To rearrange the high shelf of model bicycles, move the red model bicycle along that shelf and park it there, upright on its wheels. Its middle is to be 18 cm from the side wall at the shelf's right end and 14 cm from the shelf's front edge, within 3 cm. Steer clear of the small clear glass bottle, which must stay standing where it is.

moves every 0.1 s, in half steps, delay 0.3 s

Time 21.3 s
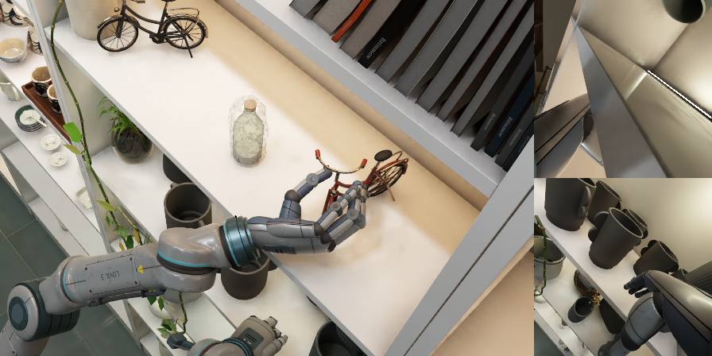C555 R506765341499600500559500581093t515490622i521603619m504605623r487605619l472601598e528744245 L531659360556469577420504560040t515480622i520423623m504426623r488429619l473425608e424732345

L497498494t500506500i500494500m500494500r500494500l500494499
L493496485r500494500l500495499
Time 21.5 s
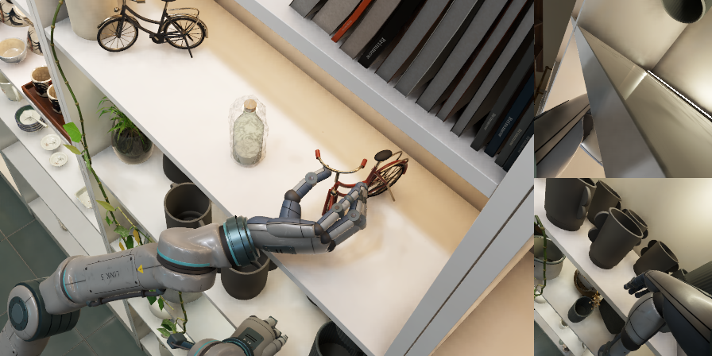C555 R506765341499600500559500581093t515490622i521603619m504605623r487605619l472601598e528744245 L531659360556469577420504560040t515480622i521425623m504425623r487425619l472423607e424732345

L487494473i500497500
L478494462
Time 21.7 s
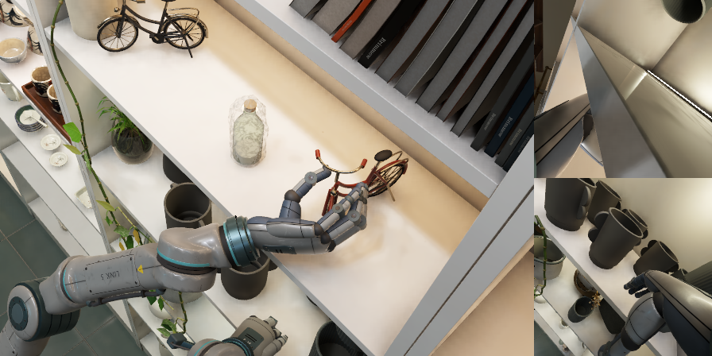C555 R506765341499600500559500581093t515490622i521603619m504605623r487605619l472601598e528744245 L531659359556469577420504560046t515483622i521422623m504422623r487422619l472419607e423731345

L469492447
L462492434
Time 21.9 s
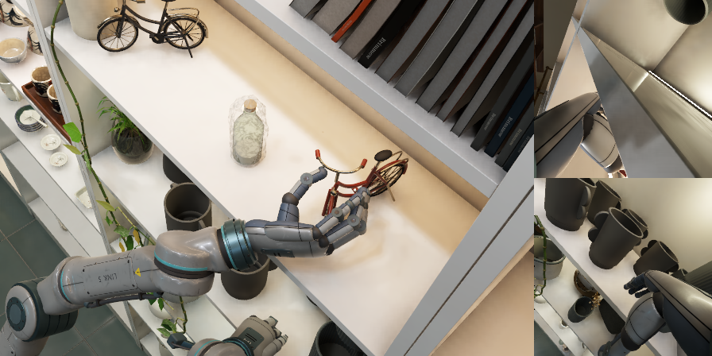C555 R506765341499600500559500581093t515490622i521603619m504605623r487605619l472601598e528744245 L530659358556469577420504560051t515486622i521420623m504420623r487419619l472417606e423731345

L459494426e469482491
L459498424e471484491
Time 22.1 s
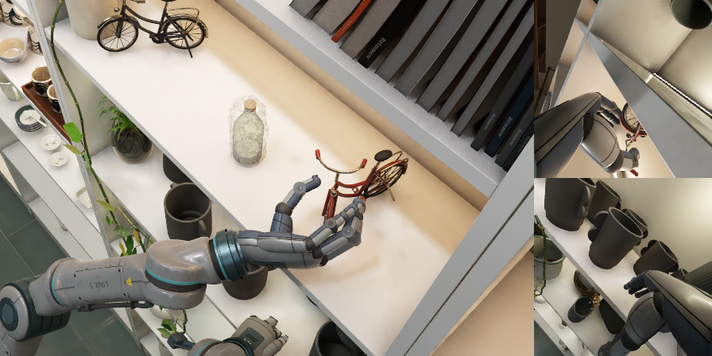C555 R506765341499600500559500581093t515490622i521603619m504605623r487605619l472601598e528744245 L527658353556469577420504560052t515486622i521419623m504419623r487418619l472417606e420730345

L464500434e473486487
L473500449e479490486
